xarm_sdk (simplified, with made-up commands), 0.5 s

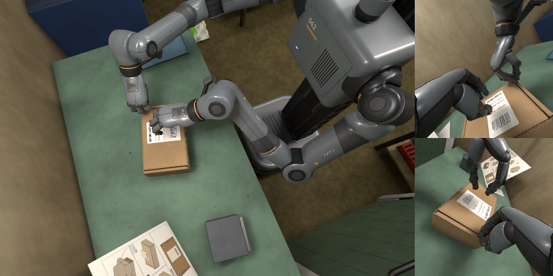R 655 -118 897, -1 -4 -100, 35 94 -4, 0, tips 15 43 121, 24 53 124, 6 52 125, -13 51 121. L 613 -6 949, 33 -10 -94, -91 22 -35, 21, tips 17 -28 124, 25 -65 125, 6 -65 125, -14 -65 121. Base. Camera 579 294 1657, -10 -28 -96, -93 37 -1
right.set_servo_cartesian([655.3, -118.4, 896.8, -177.5, 0.4, 159.7])
right.set_gripper_position(0)
right.move_thumb(15.2, 43.3, 121.3)
right.move_index(24.0, 53.0, 124.0)
right.move_middle(5.6, 51.8, 124.9)
right.move_ring(-12.9, 51.4, 121.3)
left.set_servo_cartesian([613.3, -5.8, 949.4, -159.6, -0.6, -104.1])
left.set_gripper_position(186)
left.move_thumb(16.7, -27.9, 124.0)
left.move_index(25.2, -65.4, 124.6)
left.move_middle(5.6, -65.3, 124.6)
left.move_ring(-14.2, -65.1, 120.9)
base.move(0.0, 0.0, 0.0)

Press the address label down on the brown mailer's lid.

right.set_servo_cartesian([655.6, -118.8, 890.6, -177.2, 0.2, 159.7])
right.move_thumb(15.2, 42.6, 121.9)
right.move_index(24.0, 54.0, 125.2)
right.move_middle(5.6, 51.0, 124.8)
right.move_ring(-12.6, 52.3, 121.3)
left.set_servo_cartesian([614.6, -6.2, 948.2, -159.7, -0.6, -104.1])
left.set_gripper_position(190)
left.move_thumb(32.7, -36.4, 122.5)
left.move_index(26.2, -78.4, 125.6)
left.move_middle(5.6, -71.4, 126.1)
left.move_ring(-14.4, -68.2, 121.4)
